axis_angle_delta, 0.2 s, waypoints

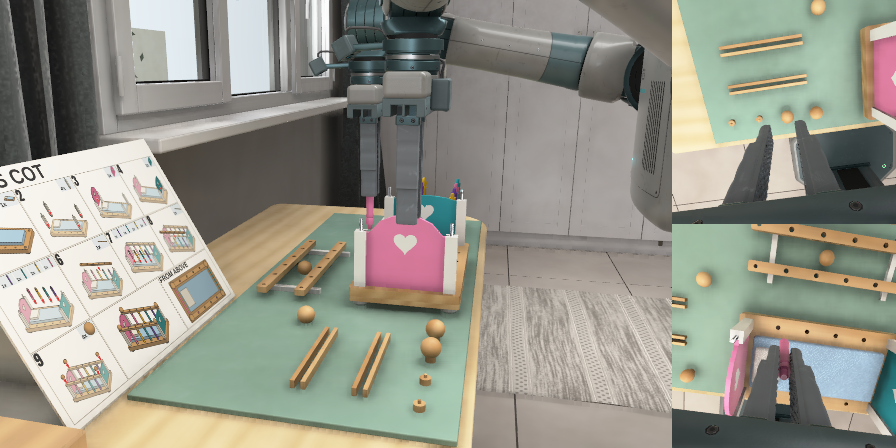R 539 17 186, -1 -1 -100, 1 -100 1, 12. L 442 258 206, 0 0 -100, 0 -100 0, 26. Base. Camera 343 985 374, 25 -94 -24, -97 -25 0

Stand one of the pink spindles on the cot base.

right position: 0.2 1.2 -5.3; rotation: 0.89 -0.46 0.00 0.7; gripper: 0.0
left position: 0.0 -0.1 0.0
base: 0.0 0.0 0.0
